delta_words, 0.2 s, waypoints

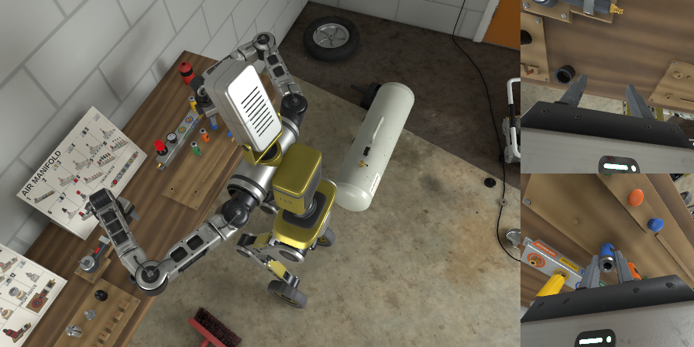R -363 1363 1060, 0 100 0, 47 0 -88, 27. L -606 1277 557, 0 100 0, 46 0 89, 70. Base. Camera 2234, -10 86 50, 99 12 0

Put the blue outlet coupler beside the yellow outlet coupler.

R left 1 up 11 ccw 17 close 27 B500500500
